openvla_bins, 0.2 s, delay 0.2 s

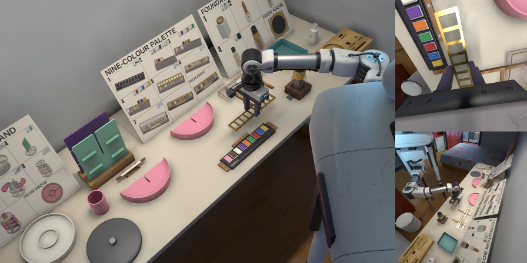R 195 -79 1462, 11 64 76, -68 -51 53, 37. Base. Camera 1909, -11 -65 -75

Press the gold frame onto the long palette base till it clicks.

121 155 111 128 128 128 0 128 128 128
